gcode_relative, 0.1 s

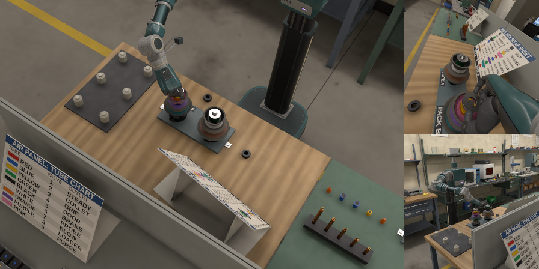R 613 -194 1017, -19 12 -97, 50 86 1, 25, tips 17 19 106, 16 75 107, 6 45 62, -10 43 56, -22 42 51. Base. Camera 1510 445 2506, -45 -26 -85, -55 83 4

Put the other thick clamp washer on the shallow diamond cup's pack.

G91 G1 X0.4 Y0.2 Z-4.4 A0.0 B0.0 C0.0 S10.1
